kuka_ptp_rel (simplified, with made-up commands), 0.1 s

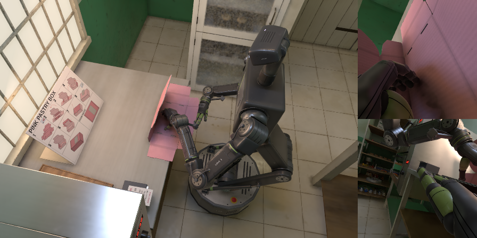R joints -18 20 -10 98 101 -69 -81, 239 -54 723, -12 72 -68, 35 68 65, 27, tips 55 104 74, 26 141 100, 5 151 104, -17 145 98, -40 123 85. L joints 31 30 -54 113 36 -59 -27, 439 24 808, 45 4 -89, -17 99 -4, 71, tips 13 -3 124, 21 -89 125, 4 -89 126, -13 -90 122, -28 -92 108. Torso joints 401. Base. Camera 252 847 2075, 8 -56 -83, -98 -21 4

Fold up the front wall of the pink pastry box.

R: PTP_REL {A1 -0.12, A2 1.01, A3 -0.39, A4 1.75, A5 -0.32, A6 0.24, A7 5.77}
R: GRIP(28.0)
L: GRIP(67.7)
L: SET_thumb({thumb_x -1.1, thumb_y -0.9, thumb_z -0.7})
L: SET_index({index_x 0.0, index_y 1.5, index_z -0.2})
